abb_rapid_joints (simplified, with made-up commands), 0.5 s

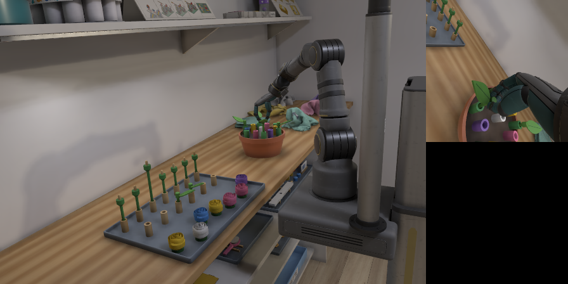R joints 59 9 9 102 38 56 -82, 402 -258 166, 1 -1 -100, 97 23 1, 7, tips 12 29 104, 20 49 105, 5 48 105. Torso joints 538. Base. Camera -167 1029 524, 51 -81 -30, -85 -51 -8
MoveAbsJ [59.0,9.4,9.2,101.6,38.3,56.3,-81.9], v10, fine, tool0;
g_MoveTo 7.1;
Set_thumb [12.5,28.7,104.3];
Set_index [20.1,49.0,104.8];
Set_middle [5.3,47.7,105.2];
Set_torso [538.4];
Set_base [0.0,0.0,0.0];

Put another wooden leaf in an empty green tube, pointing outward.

MoveAbsJ [59.0,10.8,9.3,104.8,40.1,52.3,-85.0], v50, fine, tool0;
g_MoveTo 0.0;
Set_thumb [12.5,30.7,104.3];
Set_index [20.1,48.0,104.8];
Set_middle [5.3,46.7,105.3];
Set_base [0.0,0.1,0.0];
